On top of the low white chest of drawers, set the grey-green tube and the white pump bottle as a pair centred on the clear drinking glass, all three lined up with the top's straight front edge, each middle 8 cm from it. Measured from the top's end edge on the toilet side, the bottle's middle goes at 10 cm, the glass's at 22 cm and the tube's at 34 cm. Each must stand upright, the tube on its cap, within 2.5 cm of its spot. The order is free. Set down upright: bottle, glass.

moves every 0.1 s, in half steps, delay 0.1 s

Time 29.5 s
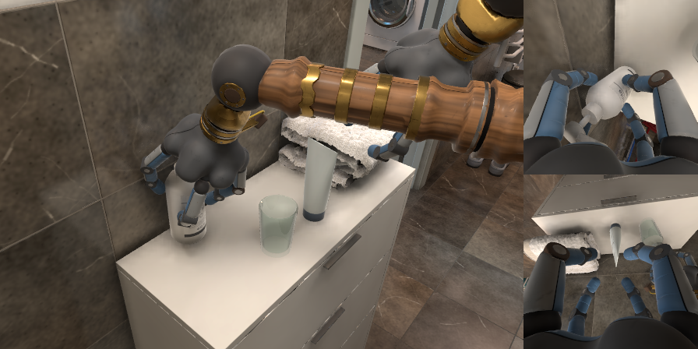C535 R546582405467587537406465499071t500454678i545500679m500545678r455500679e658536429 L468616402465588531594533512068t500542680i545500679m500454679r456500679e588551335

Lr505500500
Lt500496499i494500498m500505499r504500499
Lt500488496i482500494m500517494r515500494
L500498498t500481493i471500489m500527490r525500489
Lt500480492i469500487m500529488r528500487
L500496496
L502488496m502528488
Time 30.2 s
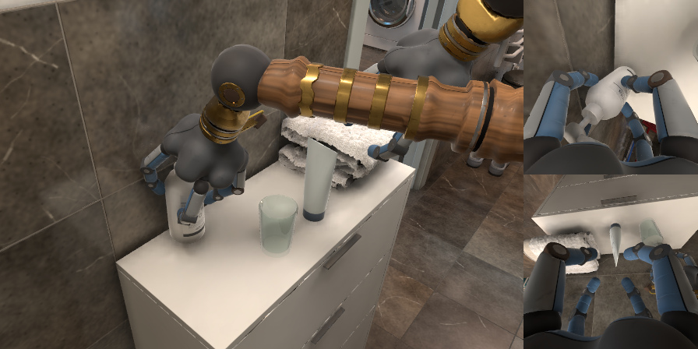C535 R546582405467587537406465499071t500454678i545500679m500545678r455500679e658535429 L468616402465588531594533512063t500539678i543500678m499456678r460500678e588551335

L504476494
L507462488t500481491
L513456481
L524458463
L533468448e540492498
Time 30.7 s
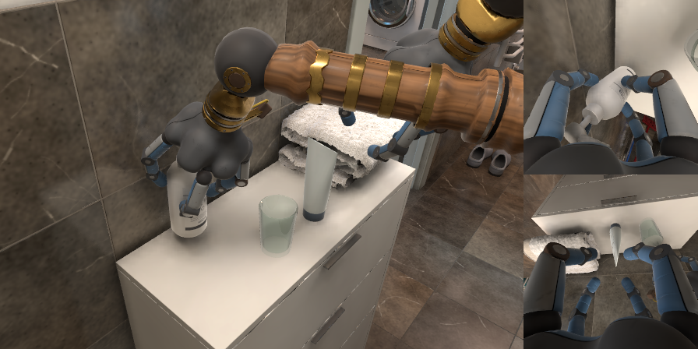C535 R546582405467587537406465499071t500454678i545500679m500545678r455500679e658535429 L470609399465588531594533512063t500539678i543500678m499457678r460500678e590549336

L542478436e552498493
L548486429e559504489
L552496423e563510485
L552504423e559516483
L546514434e547520483
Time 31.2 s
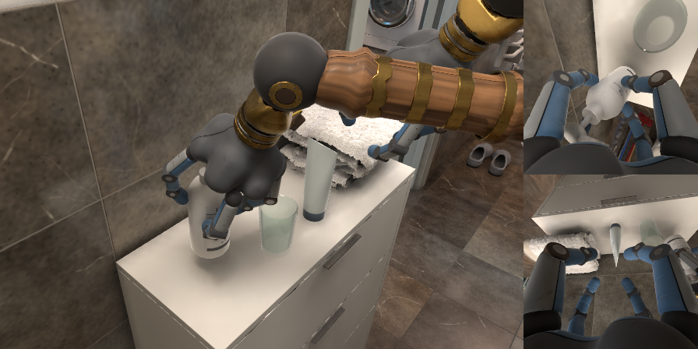C535 R546582405467587537406465499071t500454678i545500679m500545678r455500679e658535429 L482605381464588532593534512063t500539678i543500678m499457678r460500678e607549333

L535522450e535522484
L522526469e517520489
L509524484e504514494
L502514494e496506500
hold
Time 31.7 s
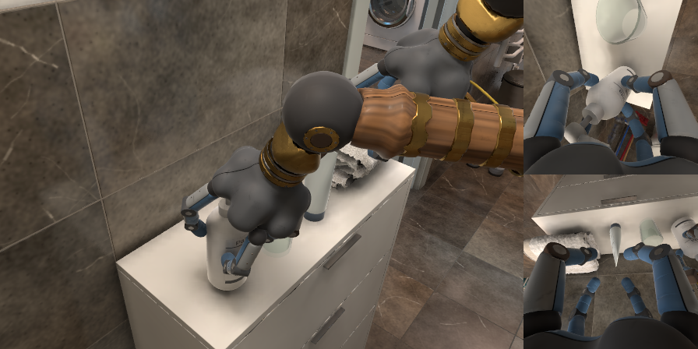C535 R546582405467587537406465499071t500454678i545500679m500545678r455500679e658535429 L489612372465588531594533512063t500539678i543500678m499457678r460500678e616554329

hold
Lm503527489
L500496496
L500504496
L500512496
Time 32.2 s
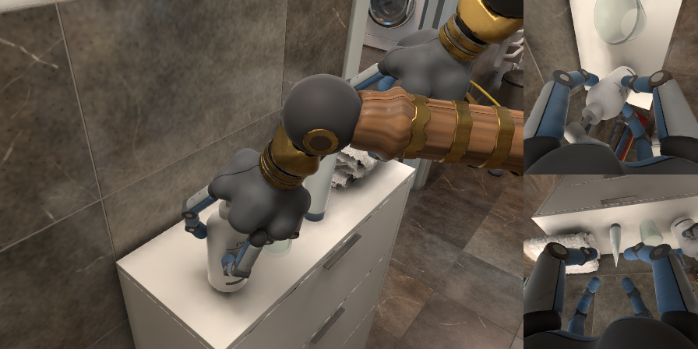C535 R546582405467587537406465499071t500454678i545500679m500545678r455500679e658535429 L489613372465588531594533512063t500539678i543500678m499456678r460500678e616554329

L502512496
L502506496
L500500498
hold
hold
